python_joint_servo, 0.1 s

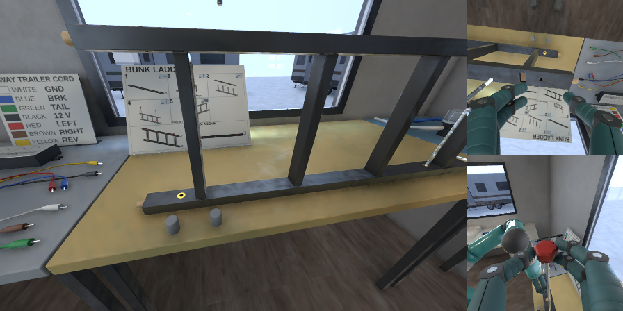R joints 117 73 -60 90 148 -53 63, 456 -42 651, 19 94 -28, 98 -20 0, 24, tips 0 -22 145, 12 22 146, -12 17 146. L joints 113 50 -62 101 99 -102 -9, 451 65 380, 24 0 -97, -6 100 -2, 56, tips 0 37 146, 12 -35 146, -12 -36 146. Torso joints 473. Base. Head -10 30. Camera 197 -15 269, 85 -15 -50, -17 -98 0
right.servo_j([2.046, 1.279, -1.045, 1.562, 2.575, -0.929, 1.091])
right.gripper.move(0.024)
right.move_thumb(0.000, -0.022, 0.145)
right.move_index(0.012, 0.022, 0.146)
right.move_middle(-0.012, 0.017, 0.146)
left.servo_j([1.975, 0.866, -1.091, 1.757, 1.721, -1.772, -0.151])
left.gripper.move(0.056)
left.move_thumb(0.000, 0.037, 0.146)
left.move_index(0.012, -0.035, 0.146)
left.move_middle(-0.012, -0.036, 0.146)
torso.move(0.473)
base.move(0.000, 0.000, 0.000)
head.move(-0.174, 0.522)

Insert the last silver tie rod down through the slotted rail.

right.gripper.move(0.009)
right.move_thumb(0.000, 0.011, 0.128)
right.move_index(0.012, -0.004, 0.135)
right.move_middle(-0.012, -0.009, 0.133)
left.gripper.move(0.057)
left.move_thumb(0.000, 0.038, 0.146)
left.move_index(0.012, -0.037, 0.146)
base.move(0.001, 0.024, -0.013)
